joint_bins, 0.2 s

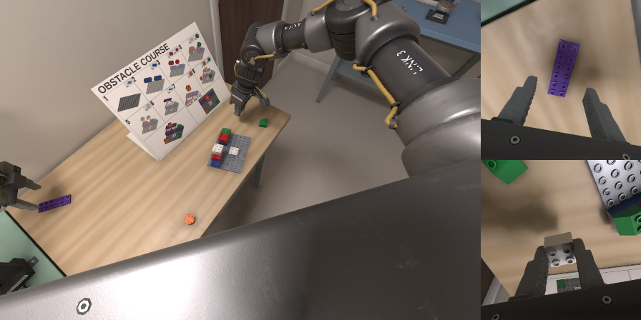R joints 89 15 -123 70 -46 7 107, 642 -163 74, 15 14 -98, -67 74 0, 30. L joints 92 61 -123 88 -59 3 31, 471 524 83, 0 0 -100, 100 7 0, 56. Torso joints 869. Camera 112 -17 686, 46 -13 -88, -27 -96 0

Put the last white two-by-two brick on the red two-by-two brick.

134 127 133 156 123 117 130 0 128 128 128 128 128 128 128 131 128
